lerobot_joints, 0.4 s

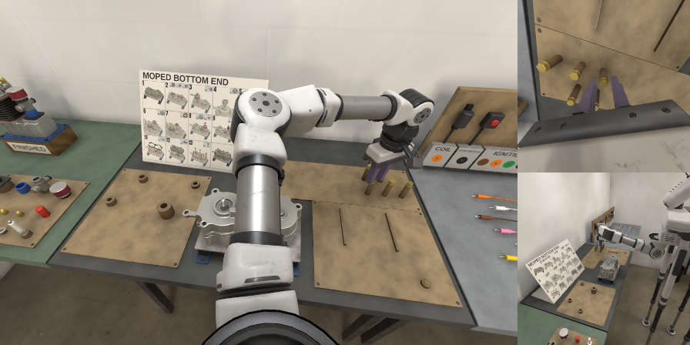R joints -14 106 101 84 73 81 -97, 754 -268 897, 0 0 -100, -49 87 1, 27. Torso joints 595. Base. Camera 251 10 1389, 70 8 -71, 12 -99 0
{"j1.pos": -13.6, "j2.pos": 105.6, "j3.pos": 101.0, "j4.pos": 84.0, "j5.pos": 72.9, "j6.pos": 81.4, "j7.pos": -96.7, "grip.pos": 24, "t1.pos": 594.8, "forward.pos": 0.0, "left.pos": 0.0, "turn_left.pos": 0.0}

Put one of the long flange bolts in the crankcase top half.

{"j1.pos": -13.6, "j2.pos": 105.6, "j3.pos": 101.0, "j4.pos": 84.0, "j5.pos": 72.9, "j6.pos": 81.4, "j7.pos": -96.7, "grip.pos": 0, "t1.pos": 594.8, "forward.pos": 0.0, "left.pos": 0.0, "turn_left.pos": 0.0}
